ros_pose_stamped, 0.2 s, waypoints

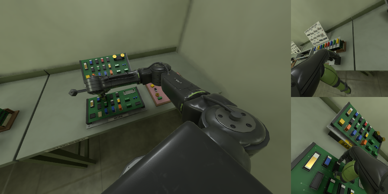R 564 -69 37, 2 -2 -100, 96 -29 3, 16, tips 15 25 124, 15 67 125, 7 45 63, -10 43 56, -22 42 51. L 438 380 262, -1 -1 -100, -98 -20 1, 96, tips 15 12 123, 21 -106 124, 4 -106 125, -13 -107 122, -28 -104 102. Base. Head -36 51. Camera 85 -43 522, 51 -38 -77, -59 -80 0
right_pose: {position: {x: 0.5640, y: -0.0686, z: 0.0370}, orientation: {x: 0.803, y: 0.596, z: 0.001, w: 0.016}}
right_gripper: {position: 0.0162}
right_thumb: {thumb_x: 0.0150, thumb_y: 0.0248, thumb_z: 0.1244}
right_index: {index_x: 0.0149, index_y: 0.0673, index_z: 0.1253}
right_middle: {middle_x: 0.0067, middle_y: 0.0448, middle_z: 0.0630}
right_ring: {ring_x: -0.0105, ring_y: 0.0429, ring_z: 0.0558}
right_little: {little_x: -0.0218, little_y: 0.0416, little_z: 0.0510}
left_pose: {position: {x: 0.4384, y: 0.3800, z: 0.2620}, orientation: {x: 0.774, y: -0.633, z: -0.001, w: 0.004}}
left_gripper: {position: 0.0960}
left_thumb: {thumb_x: 0.0150, thumb_y: 0.0120, thumb_z: 0.1231}
left_index: {index_x: 0.0211, index_y: -0.1056, index_z: 0.1242}
left_middle: {middle_x: 0.0040, middle_y: -0.1062, middle_z: 0.1253}
left_ring: {ring_x: -0.0125, ring_y: -0.1069, ring_z: 0.1215}
left_little: {little_x: -0.0281, little_y: -0.1044, little_z: 0.1022}
base: {forward: 0.0000, left: 0.0000, turn_left: 0.000}
head: {pan: -0.637, tilt: 0.884}

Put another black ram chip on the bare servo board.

right_pose: {position: {x: 0.5640, y: -0.0683, z: 0.0373}, orientation: {x: 0.803, y: 0.596, z: 0.001, w: 0.016}}
right_gripper: {position: 0.0017}
right_thumb: {thumb_x: 0.0150, thumb_y: 0.0272, thumb_z: 0.1244}
right_index: {index_x: 0.0148, index_y: 0.0646, index_z: 0.1254}
right_middle: {middle_x: 0.0068, middle_y: 0.0448, middle_z: 0.0630}
right_ring: {ring_x: -0.0107, ring_y: 0.0432, ring_z: 0.0555}
right_little: {little_x: -0.0210, little_y: 0.0407, little_z: 0.0516}
left_pose: {position: {x: 0.4376, y: 0.3801, z: 0.2624}, orientation: {x: 0.774, y: -0.633, z: -0.001, w: 0.003}}
base: {forward: -0.0002, left: -0.0001, turn_left: 0.000}
